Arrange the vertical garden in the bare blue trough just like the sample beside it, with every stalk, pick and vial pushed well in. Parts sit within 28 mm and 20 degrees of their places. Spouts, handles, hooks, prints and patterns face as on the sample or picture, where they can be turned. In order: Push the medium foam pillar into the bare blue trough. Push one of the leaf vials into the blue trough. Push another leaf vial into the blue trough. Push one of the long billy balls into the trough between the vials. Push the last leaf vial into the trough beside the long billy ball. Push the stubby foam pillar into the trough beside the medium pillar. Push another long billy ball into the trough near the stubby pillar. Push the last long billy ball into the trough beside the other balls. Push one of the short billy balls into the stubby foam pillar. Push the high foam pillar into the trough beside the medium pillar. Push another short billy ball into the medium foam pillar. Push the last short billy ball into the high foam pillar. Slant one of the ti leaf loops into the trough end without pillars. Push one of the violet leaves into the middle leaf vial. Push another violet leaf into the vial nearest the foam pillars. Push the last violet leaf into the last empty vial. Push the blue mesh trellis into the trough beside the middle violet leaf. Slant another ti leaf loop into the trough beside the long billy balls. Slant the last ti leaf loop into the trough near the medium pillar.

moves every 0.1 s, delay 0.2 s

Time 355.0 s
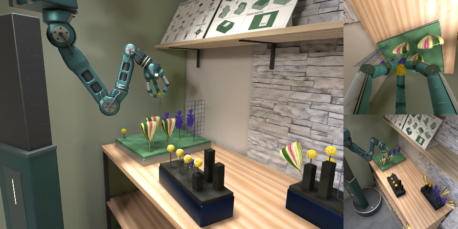C512 R489535530529592526408519534020t500482651i516509651m484509651e432545512

R527498450499513500500
R526499450500513500500t500507497i492495496m511495495
R526500450500513499500t500508496i491494495m512494494
R526501449499512499500t500507497i492495496m511495495
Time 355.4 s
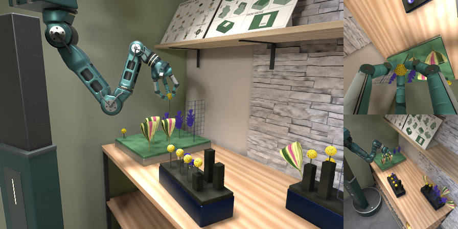C512 R501533508533592521415519550020t500482651i516509651m484509651e437542502

R525502449499512499500t500508496i491494495m512494494
R524503449500513500500t500509496i489493494m514493493
R524505449500513500500t500510496i488493494m515492493
R524507448499512499500i489493494m515492492
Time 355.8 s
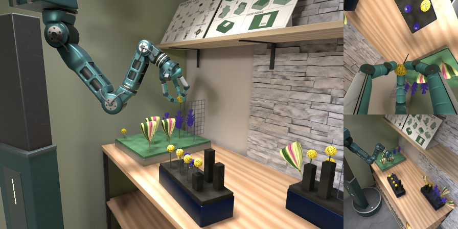C512 R512534487536592515426519564020t500482651i516509651m484509651e442538493

R524508449499511499500i489493494m514493492
R523510450499511499500
R523512451500511500500
R523514451500511500500
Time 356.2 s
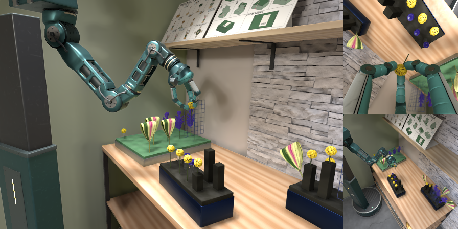C512 R522537465538592508437519576019t500482651i515509651m484509651e445534484

R523516451499510499500
R523519452499509499500
R521519456499508499500
R518518463499507499500
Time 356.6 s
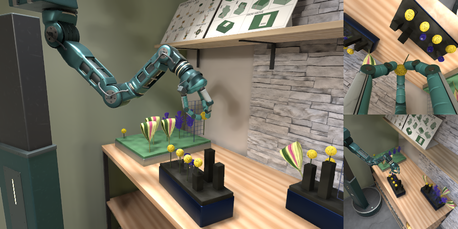C512 R532544443539592503449519584019t500483651i515509651m484509651e449527476

R515517473499505499500
R510515483499503499500t500509495i489493494m514493493
R506510492
R502505497500501500500t500507497i492494496m512495495
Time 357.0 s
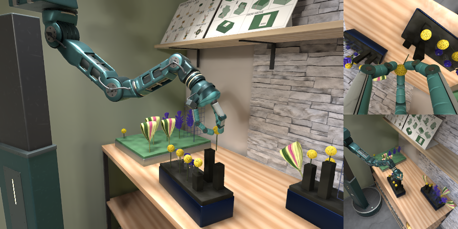C512 R539551428539592499457519588019t500483651i515509651m484509651e452521471

Rt500505498i494496497m509496496
Rm510496496
Ri494496497m510496495
R500503501i494496497m510496495
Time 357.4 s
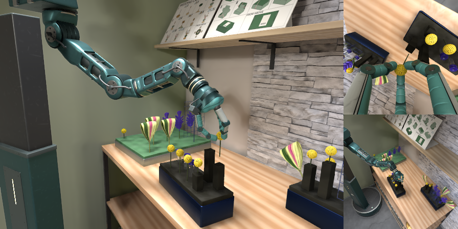C512 R540553427539592499458519589019t500482651i516509651m484509651e452520471

R499508501i494496497m510496495
R499512500i494495497m510496496
R499514500i494495497m510496496
R500514500i494495497m510496496
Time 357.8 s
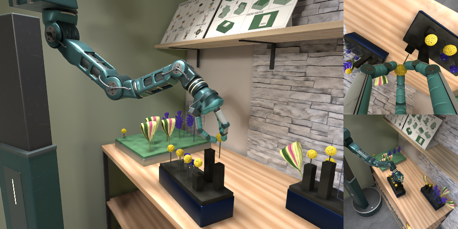C512 R540556427539592499458519589020t500482651i516509651m484509651e451521471

R500514500i494495497m510496495
R500515500i494495497m510496495
R499518500t500507497i493495497m511495495
R500518500t500508496i492494496m513495494
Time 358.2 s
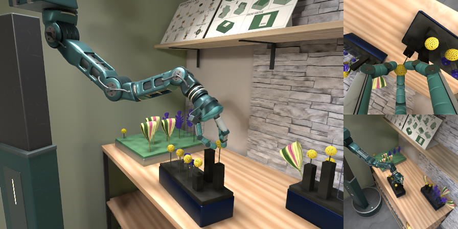C512 R540562427539592498458519589020t500482651i516509651m484509651e451522471

R500517500t500509495i490493495m514494493
R500513500t500510495i490493494m515493492
Ri490493495m515493493
R499503500i490493495m515493493
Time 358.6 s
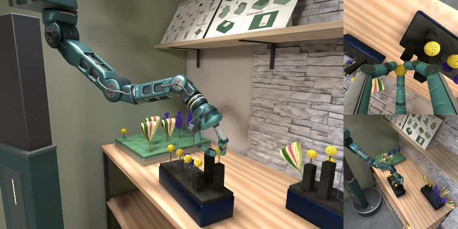C512 R540567427539592499458519589019t500483651i515509651m484509651e450523472

Ri490493495m515493493
Ri490493495m515493493
Rt500505498i495497498m508497497
R500500500t500499500i499500500m501500500
R500498500i501500500m499500500
R501497500t500499500i501501500m499501500
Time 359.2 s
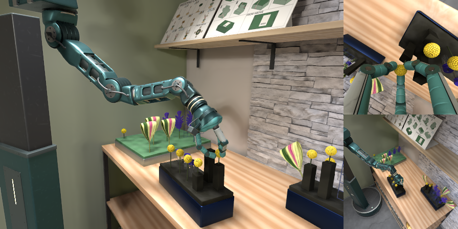C512 R540568427539592499458519589020t500482651i516509651m484509651e450523472

R501493500t500498500i502501500m499501500
R500486500i502501499m498501499
R499478502t500492501i507504500m493504500
R497473504t500492501i508505501
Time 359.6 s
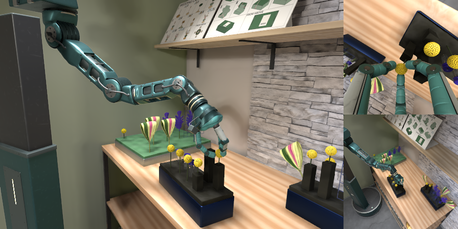C512 R540565427539592499458519589025t500479651i518511651m482511652e450523472

R492473512499498500500t500493501i506504501m494503501
R483477525499496501500i503502501
R476481537500495501500t500498500
R471482544500494501500
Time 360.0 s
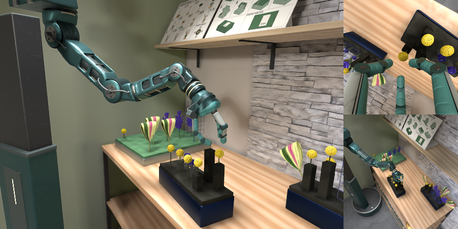C512 R536555432539592498456520587042t500471652i525515652m475515652e448526474

R469484548500493502500
R469487548500492502500
R470489548500492502500
R469491549500491502500
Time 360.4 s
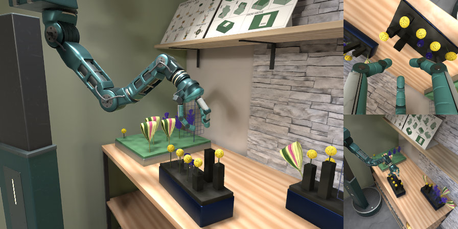C512 R524548451538593501448520583043t500470652i526515652m474515652e442536482

R469493549499491502500
R469495549499490503500
R469496550500490503500
R469498550500490503500
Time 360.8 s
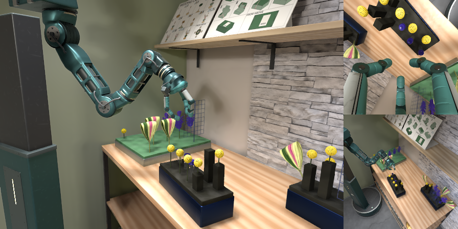C512 R511544472535593505437520575043t500470652i526515652m474515652e435543491

R468500549500490502500
R468502549500490502500
R468503549499490503500
R468504549499489503500
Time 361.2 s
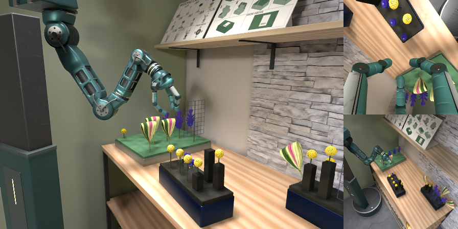C512 R497544492532594509427519565043t500470652i526515652m474515652e428547500

R468505549500489502500
R468506549500490502500
R470508549499490503500
R474510550499490503500
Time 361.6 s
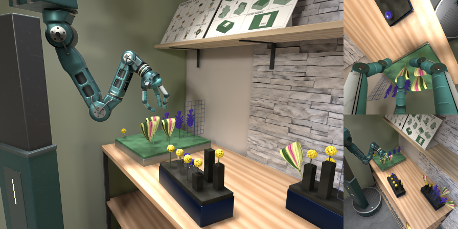C512 R484546513528595512417518553043t500470652i526515652m474515652e420551508

R475512550500490502500
R472513549500490502500
R468512546500490502500
R464511544500490502500
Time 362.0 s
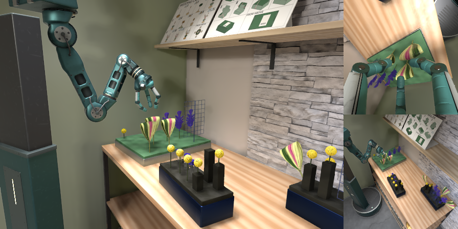C512 R472551534524596514410516540043t500470652i526515652m474515652e411553514

R462511542500491502500
R461513540500491502500
R462515540500491502500
R465518541499492502500
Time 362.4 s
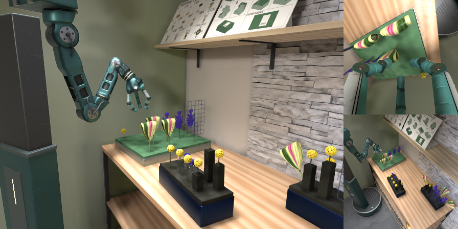C512 R456556552519597516405514528043t500470652i526515652m474515652e402554517

R467520542499492502500
R468523542500492502500
R469527540500493502500
R471531537500494502500
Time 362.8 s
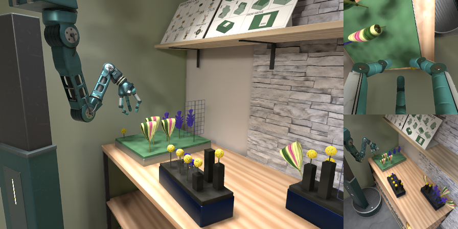C512 R442564570515597516402513516043t500470652i526515652m474515652e396555519

R475532530500495502500
R482531521501496501500
R490527513501497501500
R496521506
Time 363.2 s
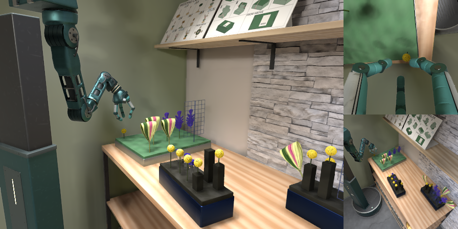C512 R431577583513598517401511509043t500470652i526515652m474515652e393555519

R499512502
hold
hold
hold
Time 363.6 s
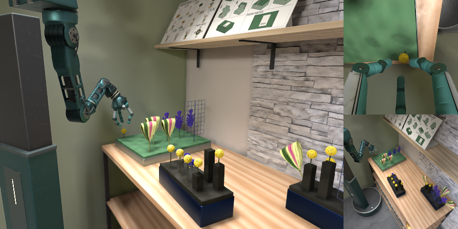C512 R430583585512598517401510507043t500470652i526515652m474515652e392555517

R500507500t500501500i499499500m501499500
R500514500t500505499i493496498m507496498
R500520499t500501500i498499500m501499500
R500522500t500505499i493496498m507496498
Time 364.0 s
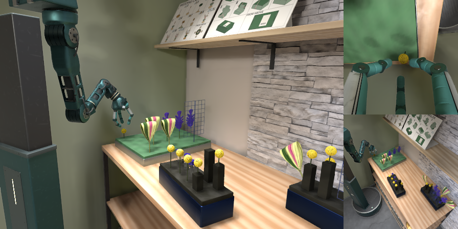C512 R430586584512598517401510507039t500472652i524514652m476514652e392556516

R500520500t500499501i502501501m497502501
R500516500i503502501m497502501
R500510500
hold
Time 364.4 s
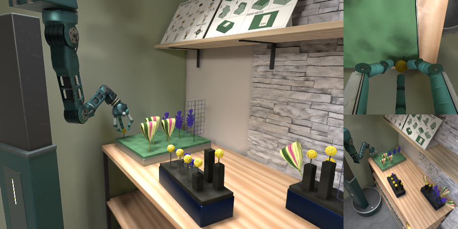C512 R430594584512598517401510507036t500473652i522513652m477513652e391556514

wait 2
Rt500505500i495497500m504497500
Ri491495500m509495500
Rt500506500i496497500m506497500
Rt500505500i495497500m504497500
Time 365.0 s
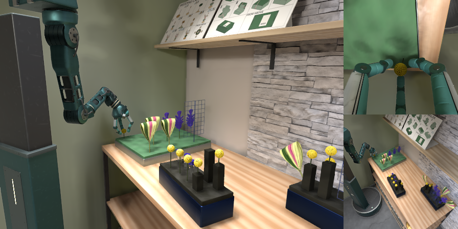C512 R430595584512598517401510507035t500475653i522513653m477513652e391556513

Rt500501499i499499499m502499499
Rt500503498i494497497m506496497
Rt500507497i490494495m511494495
Rt500508497i489494495m512493495
R500496499
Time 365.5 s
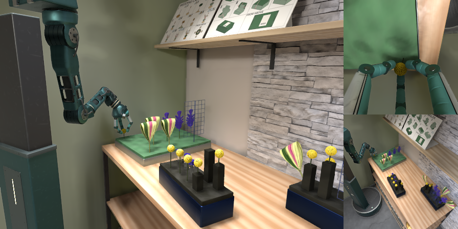C512 R430595585512598517401510507023t500480652i517510652m482510652e391556513

R500489499m511494495
R500482500
R500478500t500507497i490494495m511493494
R500474499t500508496i488493494m512492493
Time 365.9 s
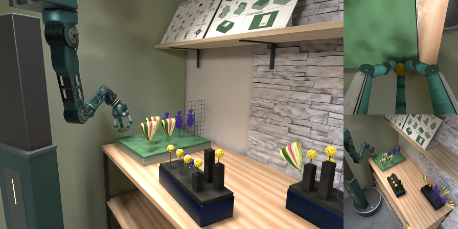C512 R430592585512598518401510507021t500480652i516509652m483510652e391556514

R501471499t500510495i487492493m514492492
R504467496500501500500i486492492
R508462491500503500500t500507497i489493494m511493494
R513457485499505500500t500505498i492495496m509494496
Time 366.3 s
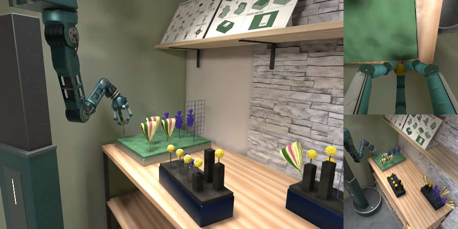C512 R430579584512598518401511508020t500481651i515509651m484509651e392555518

R518456479499507500500t500506497i490494495m510493494
R524458475500507499500t500508497i489493494m512492494
R531462476502506496500t500509496i487492493m514491492
R535465476502506494500m513491493
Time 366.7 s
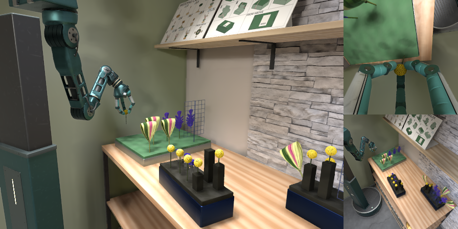C512 R438561576514598517402511517020t500481651i515509651m484509651e397553525

R537468474501506493500
R537471471500507493500m513491493
R537474468500508494500
R536476466500509495500t500508497i489493494m512492494
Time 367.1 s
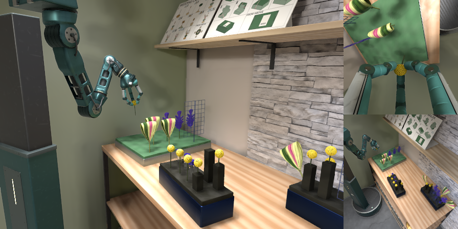C512 R453548564524596517405519526019t500481651i515508651m484509651e404551528

R537479464499509495500t500509496i488492493m513491492
R536480463499510496500i488492493m513491492
R535481462499511496500i488492493m513491492
R533482460498511496500t500505498i493495496m508494496
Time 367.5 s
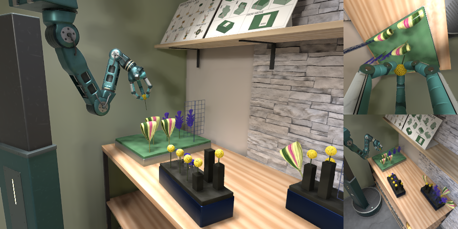C512 R469538549532594513411525538019t500482651i515508651m485509651e415548528

R530483457498511497500i492494495m509494495
R527483456498511497500i492494496m508494496
R526484455499512497500i492494496m508494496
R526486453499512499500i493494496m508494495
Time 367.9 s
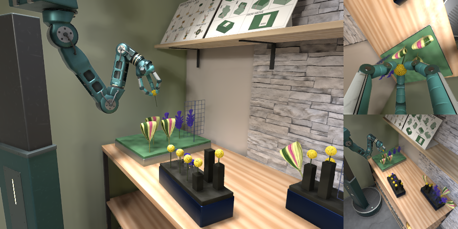C512 R482531531537593506419529551019t500481651i515509651m484509651e426544525

R527488452499513500500i492494496m508494495
R527491452500513501500i492494496m508493495
R526493452501514502500i492494496m508493496
R525495451502515503500i492494496m508493496
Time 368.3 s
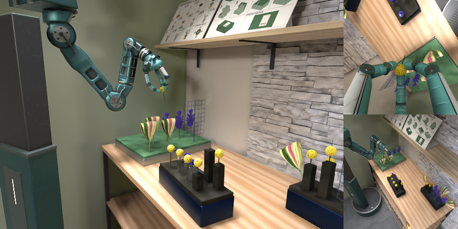C512 R493526511538593499430530565020t500481651i515509651m484509651e438540516

R524497450503515504500t500506497i492494495m509493495
R523500451504516505500i492494496m509493495
R523502451505517506500t500507497i490493495m511492494
R522505454505517506500t500508497i489492494m512491493
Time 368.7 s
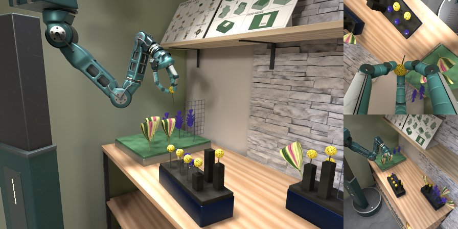C512 R503524490531595495444522580020t500481651i515509651m484509651e447533505

R520507456505516506500t500509496i488491493m513490492
R522507457504515505500i488491493m513490492
R526506457502513502500i488491493m513490493
R530506456500512500500i488491493m513490493
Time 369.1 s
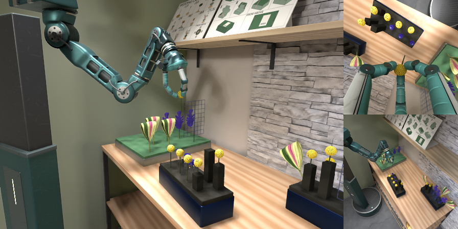C512 R512527471521598497463511592019t500482651i515508651m484509651e454526493

R532508456500511499500i488491493m512490493
R532512457500510499500i488491493m512490492
R531518459499509499500i488491493m512490492
R527523465499508499500i488491493m512490492
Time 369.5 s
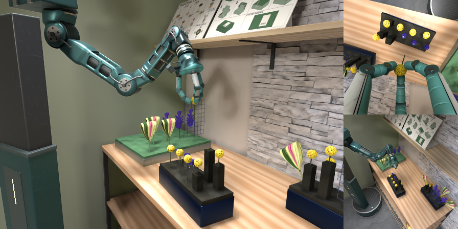C512 R525531452519598495479509597019t500482651i515508651m485509651e459517484

R520527474499506499500i488491493m512490493
R513527484499504499500i488491493m512490493
R507522494i488491493m512490493
R503514499i489491493m512490493
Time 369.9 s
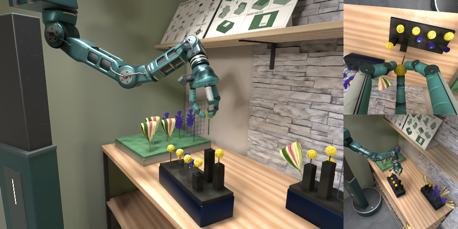C512 R533542440518598493488510599019t500482651i515508651m485509651e462510479

Rt500505498i493494496m507493496
R500501501i493494496m507493496
Ri494494496m507493496
Ri493494496m507493495
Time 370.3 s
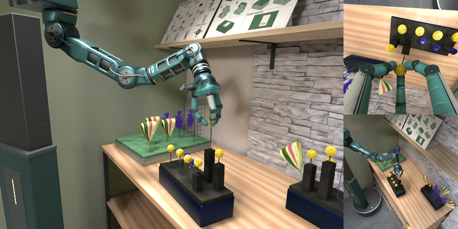C512 R534545439519598492488510599019t500481651i515508651m484509651e461511479

R500503500i493493496m507493495
R500508501i493493496m508492495
R500512501i493493497m508492496
R500514501i493493496m508492496
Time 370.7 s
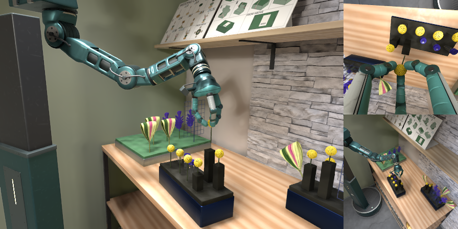C512 R534547440519598492488511599019t500481651i515509651m484509651e461512479

R499514500i493493496m508492496
R499514500500500499500i493493496m508492496
R500515500i493493496m508492496
R500517500t500506497i493493495m508492494
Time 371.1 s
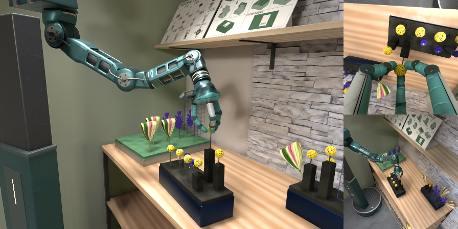C512 R534553440519598492488511599019t500481651i515509651m484509651e459514480

R500518500t500507497i491492495m510490494
R500517500t500508496i490491494m511489493
R500513500t500509496i489490493m512489493
R500507500i489490493m512489492
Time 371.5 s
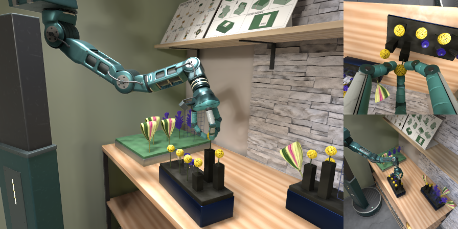C512 R534559440520598492488511599019t500482651i515508651m484509651e458516480

Ri489490493m512489492
Ri489490494m512489493
Ri489490494m512489493
Rt500504498i495495497m506494497
R500500500t500499500i500500499m501500500
R500499500i501500500m499500500
R500497500t500499500i501501500m499501500
R500493500t500498500i501501500m499501499
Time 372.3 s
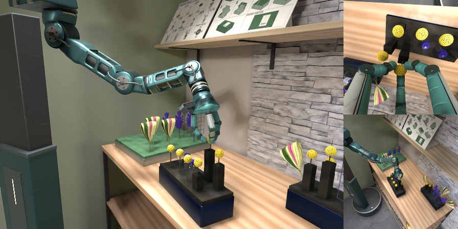C512 R534560440520598492488511599021t500480651i515509651m484509651e458517480

R500486500t500497500i502501500m498501500
R499479500t500491500i509505500m492505500
R495474501t500485501i515508501m487508501
R484478503501500499500m488507501
